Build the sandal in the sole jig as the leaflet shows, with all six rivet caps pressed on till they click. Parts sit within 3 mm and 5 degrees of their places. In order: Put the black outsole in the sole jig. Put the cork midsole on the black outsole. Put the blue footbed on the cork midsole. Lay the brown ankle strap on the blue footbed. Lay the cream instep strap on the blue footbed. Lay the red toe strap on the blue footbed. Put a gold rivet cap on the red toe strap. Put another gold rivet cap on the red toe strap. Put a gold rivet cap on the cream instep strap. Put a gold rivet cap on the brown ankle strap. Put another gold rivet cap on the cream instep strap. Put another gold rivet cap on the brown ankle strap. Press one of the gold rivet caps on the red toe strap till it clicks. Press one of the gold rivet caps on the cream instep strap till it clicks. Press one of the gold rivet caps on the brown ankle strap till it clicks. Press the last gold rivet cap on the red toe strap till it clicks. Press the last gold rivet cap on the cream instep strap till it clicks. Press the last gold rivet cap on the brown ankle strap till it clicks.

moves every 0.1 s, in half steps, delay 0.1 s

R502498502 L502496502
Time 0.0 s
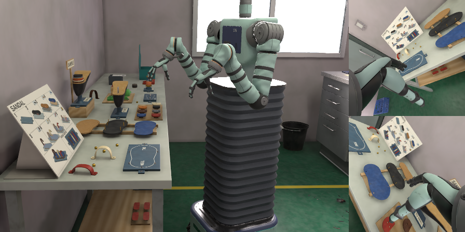C516 R481577702500600500407500463081t513490603i518589604m503590605e543585742 L530579616500600500593500537080t513510603i518411604m503410605e597590639

Re482500520
Re457500553
R500496502e438494571
Re430484578
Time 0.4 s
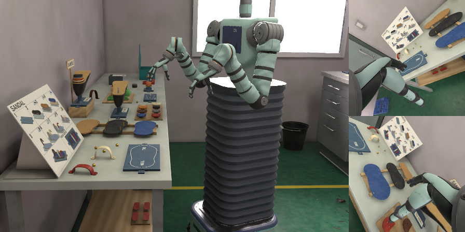C516 R481577702500600501407500463081t513490603i518589604m503590605e535585752 L530579616500600500593500537080t513510603i518411604m503410605e597590639

Re426472582
Re422460584
Re418444582
Re416430576
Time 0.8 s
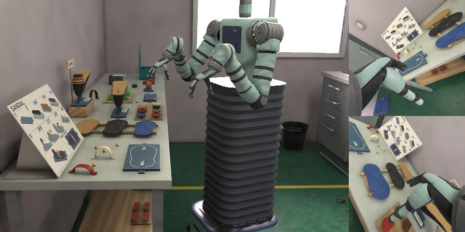C516 R481577702499600501407500463081t513490603i518589604m503590605e518576769 L530579616500600500593500537080t513510603i518411604m503410605e597590639

Re417416568 L502498500
Re423406558
R502486502e439412539
R502466502e460440515
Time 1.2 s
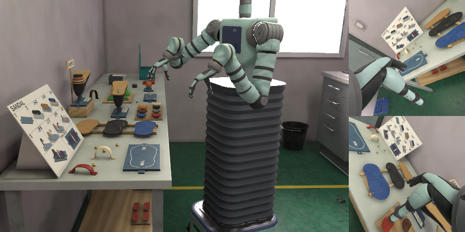C516 R481576703499600501407500464081t513490603i518589604m503590605e502558781 L530579616500600500593500537080t513510603i518411604m503410605e597590639

R504454500
R504452498
R502462500
hold
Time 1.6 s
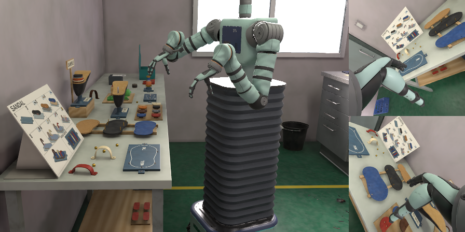C516 R481567703500600500407500463081t513490603i518589604m503590605e498551781 L530579616500600500593500537080t513510603i518411604m503410605e597590639

R502494500
R502496500
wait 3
R504494500
hold
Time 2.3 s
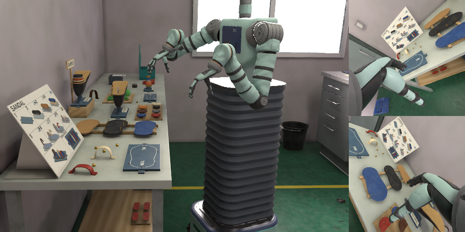C516 R481567703500600500407500463081t513490603i518589604m503590605e497550780 L530579616500600500593500537080t513510603i518411604m503410605e597590639

hold
hold
R502500502 L502500502
R502508502e494496506 L502508502e500508500
R502518500e486494508 L502518500e498520500
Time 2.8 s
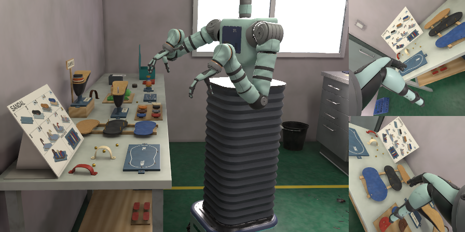C516 R482567703500600500407500463081t513490603i518589604m503590605e497550781 L530580616500600500593500537080t513510603i518411604m503410605e598590639

R502528500e482504506 L502528500e494534500
R502536500e482512506 L500538500e494542502
R502546500e484520506 L500546500e500546502
R500550500e488526506 L502550500e508546500
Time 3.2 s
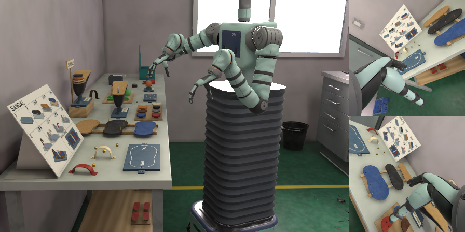C516 R482577702500600500407500463081t513490603i518589604m503590605e493552783 L530589616500600500593500537080t513510603i518411604m503410605e598599639

R502544502e488526504 L502544502e502544498
R502536502e486526500 L502538502500500500500e494544500
R502536500500500498500e486528500 L502536500e492544500
R502538500e486528498 L502538500e494542498
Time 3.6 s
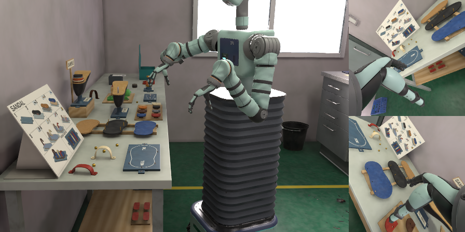C516 R481586703500600500407500463081t513490603i518589604m503590605e490559783 L530598616501600500593499537080t513510603i518411604m503410605e598609639

R502540500e486528498 L502540500e498542494
R502536500e484528498 L502538500500500498500e498542490
R502534500e484528498 L502542500e500542490
R502538500e484528498 L500552500502500498500e502544496
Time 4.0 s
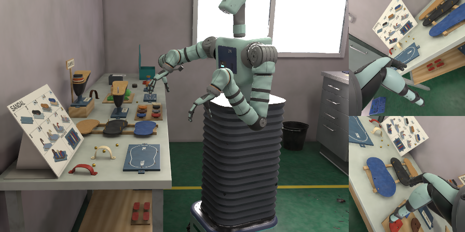C516 R481596702501600500407501463081t513490603i518589604m503590605e487565783 L530609616502600500593499537080t513510603i518411604m503410605e598619637

R502540502e484530498 L500556500502500496500e498546498
R502536502e482528496 L500554500502500494500e496546498
R502534500e482526494 L500554500502500494500e494546500
R502536500e482528494 L500556500502500496500e498546500
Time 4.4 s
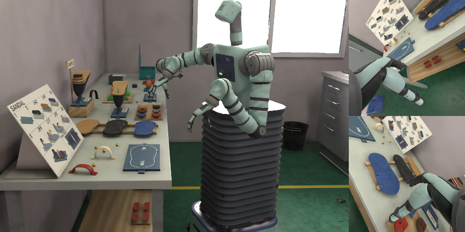C516 R481604703501600500407501463081t513490603i518589604m503590605e483571783 L530621616505600502593495537080t513510603i518411604m503410605e598629637

R502538500e480528494 L500560500504500496500e500546498
R502540500e480524494 L500564500504500494500e500548498
R504536500e478522494 L500562500502500494500e498548500
R502528502e478516492 L500552500502500494500e490548500
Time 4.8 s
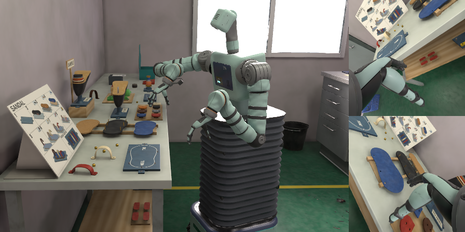C516 R481614702501600500407501463081t513490603i518589604m503590605e479577782 L529635616509599504593490537080t513510603i518411604m503410605e598640637

R502518502500500502500e478506492 L502538500e480546502
R504508500e484496492 L502520500500500498500e486528502
Re494490498
R504496502
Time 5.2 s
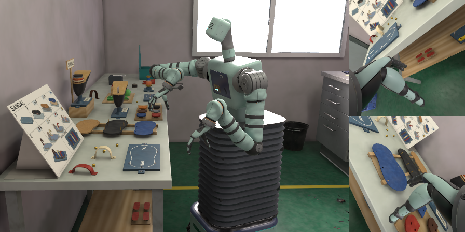C516 R481617702500600500407500463081t513490603i518589604m503590605e475576780 L529642616512599504592487536080t513510603i518411604m503410605e595646638

hold
R502500500
hold
Ri500501500
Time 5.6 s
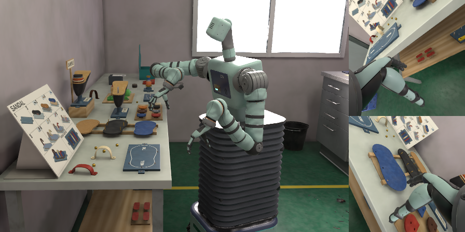C516 R482617703500600500407500463081t513490603i518589604m503590605e475576781 L529642616512599504592487536080t513510603i518411604m503410605e596646638

Rt500495498i500506497m500503498
Rt499488494i500513493m500510495
Rt500484490i500518489m500515491
Rt500484487i500517487m500517488
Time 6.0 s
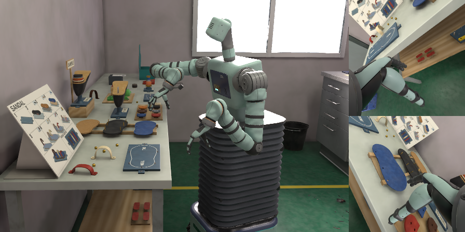C516 R482617703500600500407500463081t512482600i518595602m503596602e475576781 L529642616512599504592487536080t513510603i518411604m503410605e596646638

Rt500490491i500512490
Ri500506493m500507494
Rt500498498
hold
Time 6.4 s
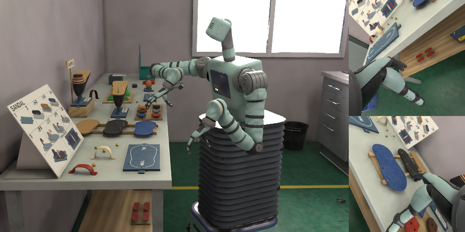C516 R482617703500600500407500463081t512470590i518609590m503610591e475576781 L529642616512599504592487536080t513510603i518411604m503410605e596646638

R496498496500502500500t500504504i500495504m500495504
R478498486500506500500
R455498473500510502500i500495504m500495504
R433498461500514502500t500502502i500496503m500496503
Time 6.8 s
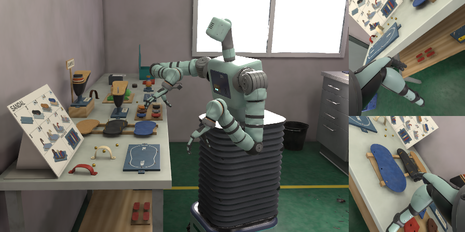C516 R478617701500600500406500466081t512473593i518606593m503606594e474576778 L529642616512599504592487536080t513510603i518411604m503410605e596646638

R419498454500516502500t500502501
R413498448498518502500t500502501
R411498448498518504500t500499499i500499501
R411496448498518504500t500504502i500495502m500497501
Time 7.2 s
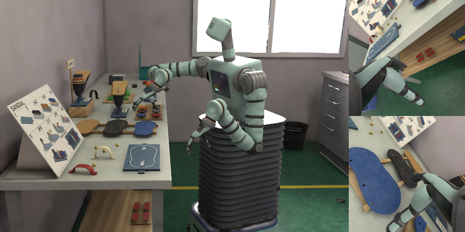C516 R460618690500600501402500478081t512475594i518603596m503603597e472578768 L529642616512599504592487536080t513510603i518411604m503410605e596646638

R411496448498520504500t500501501i501500500m501500500
R411498448498520504500t500503502i500498501m500499501
R413498450498518504500t500506504i500496502m500497501
R419500454498516504500t500499499i500502499m500501499
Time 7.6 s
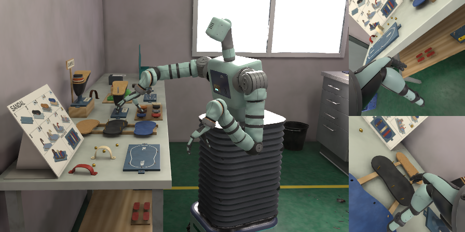C516 R439618679499600501400499493081t513477596i518600597m504602597e472579753 L529642616512599504592487536080t513510603i518411604m503410605e596646638

R435508463498514504500m500502499
R462520479498508504500
R484524492
R496514500
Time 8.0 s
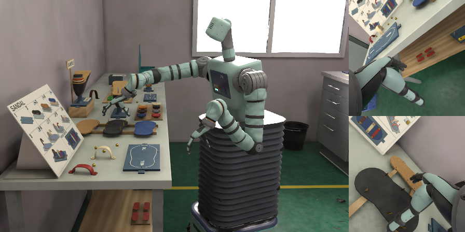C516 R427622672498600500400498501081t513476595i518603596m504603597e473581744 L529642616512599505592487536080t513510603i518411604m503410605e596646638

hold
R502498500500502502500
hold
R502496500500500500500
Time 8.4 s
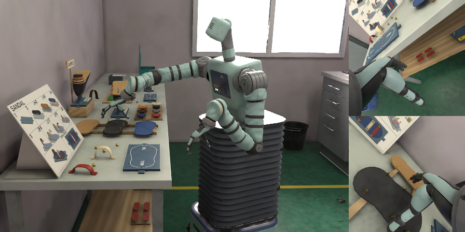C516 R427623672497600500400497502081t513476595i518603596m504603597e473581743 L529642616512599505592487536080t513510603i518411604m503410605e596646638

R502496502
hold
hold
R500514504
R500532504
